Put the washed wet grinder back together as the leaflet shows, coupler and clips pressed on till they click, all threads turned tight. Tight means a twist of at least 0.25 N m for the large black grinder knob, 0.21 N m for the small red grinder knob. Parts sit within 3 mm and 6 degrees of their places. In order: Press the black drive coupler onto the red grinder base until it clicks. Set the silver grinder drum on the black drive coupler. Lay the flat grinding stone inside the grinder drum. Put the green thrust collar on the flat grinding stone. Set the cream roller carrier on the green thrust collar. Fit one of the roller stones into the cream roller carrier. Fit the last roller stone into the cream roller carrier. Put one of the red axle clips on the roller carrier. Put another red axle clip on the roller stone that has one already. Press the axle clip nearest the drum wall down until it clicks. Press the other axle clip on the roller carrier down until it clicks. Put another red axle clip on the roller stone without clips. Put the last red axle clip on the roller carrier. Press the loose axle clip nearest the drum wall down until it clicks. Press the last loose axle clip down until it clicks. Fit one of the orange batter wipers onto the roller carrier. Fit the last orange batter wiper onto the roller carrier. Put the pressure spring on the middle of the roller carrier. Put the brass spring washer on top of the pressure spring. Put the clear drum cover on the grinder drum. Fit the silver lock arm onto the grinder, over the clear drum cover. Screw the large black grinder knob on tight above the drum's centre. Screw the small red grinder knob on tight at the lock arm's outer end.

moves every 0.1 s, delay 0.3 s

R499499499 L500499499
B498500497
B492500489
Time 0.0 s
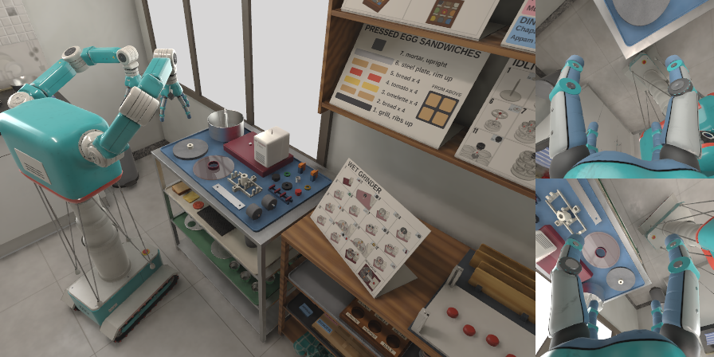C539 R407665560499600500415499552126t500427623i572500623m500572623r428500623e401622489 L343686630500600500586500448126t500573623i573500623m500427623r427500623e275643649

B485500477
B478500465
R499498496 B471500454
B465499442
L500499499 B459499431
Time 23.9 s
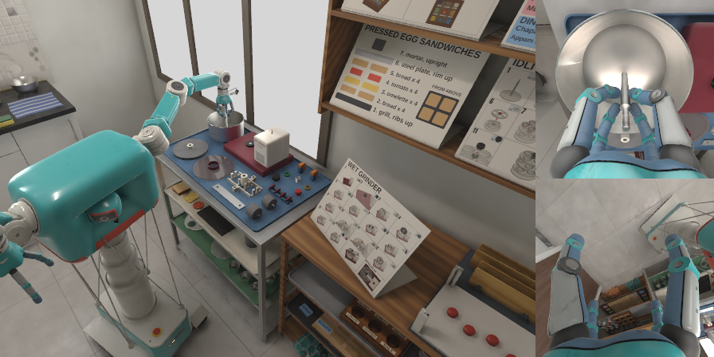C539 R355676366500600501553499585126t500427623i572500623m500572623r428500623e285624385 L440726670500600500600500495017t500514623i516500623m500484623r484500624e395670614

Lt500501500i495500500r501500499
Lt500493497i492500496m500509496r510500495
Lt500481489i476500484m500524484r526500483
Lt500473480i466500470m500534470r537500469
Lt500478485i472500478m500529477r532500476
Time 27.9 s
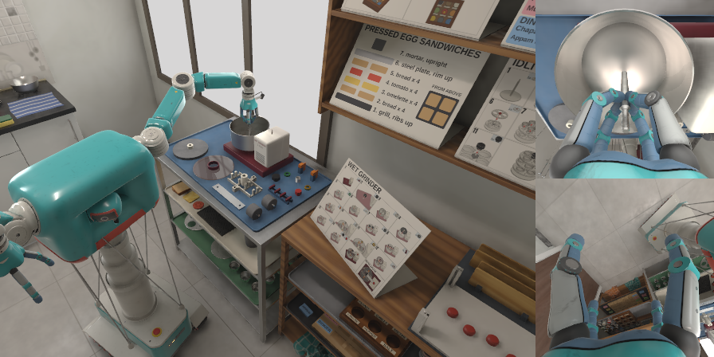C539 R355676366500600501553499585126t500427623i572500623m500572623r428500623e285624385 L476713628500600500600500496007t500509622i509500622m500489623r489500623e405658609

Lt499474479m498537463
Lt499474479m498537463
Lt499474479m498537463
L499497500t499474480m498538464
L499501500t499474480i466500469m498538464
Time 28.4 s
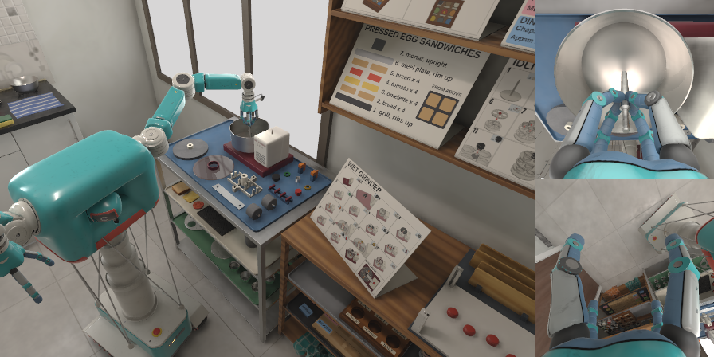C539 R355676366500600501553499585126t500427623i572500623m500572623r428500623e285624385 L476715628500600500600500496007t500509622i509500622m500489623r489500623e405659609

L499502499t499474480m498538464
Lt499474480m498538464
Lt499474480m497537464
Lt499474480m497537464
Lt499474480m497538464
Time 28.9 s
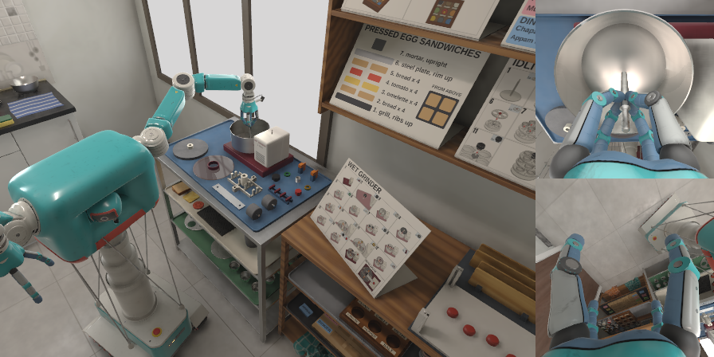C539 R355676366500600501553499585126t500427623i572500623m500572623r428500623e285624385 L476716628501600500600499496007t500509622i509500622m500489623r489500623e406659609

L498502499t499486491i480500487m498523485r524500484
Lt500499500i499500500m500501500r501500500
Lt500501500i501500500m500499500r499500500
L498501498t500501499i502500499m500497500r497500500
Lt500502499i502500499m500496500r496500500
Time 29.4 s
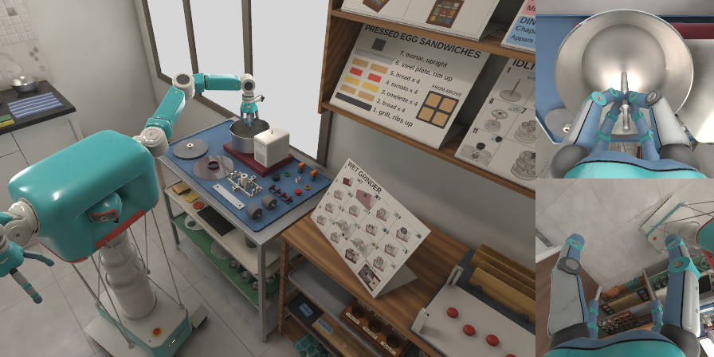C539 R355676366500600501553499585126t500427623i572500623m500572623r428500623e285624385 L476716628501600500600499496009t500511623i511500623m500489623r488500624e406659609

Lt500506499i506500499m500492500r492500500
Lt500510500i510500500m500491500r491500500
hold
Lt500504500i505500500
Li501500500
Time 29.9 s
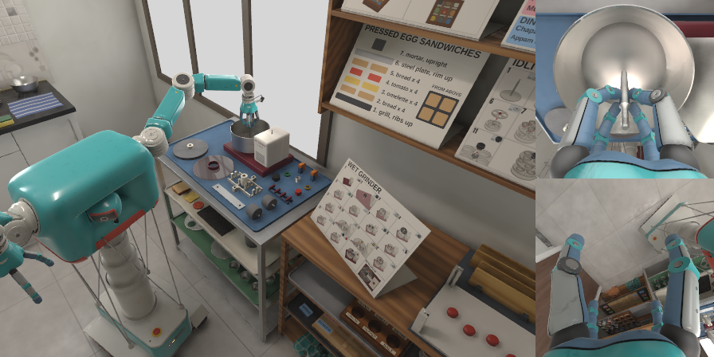C539 R355676366500600501553499585126t500427623i572500623m500572623r428500623e285624385 L475717628501600500600499496024t500519623i518500623m500482623r481500623e405659609

Lm500499500
hold
L500493500
L500482500
L499474500501500501500
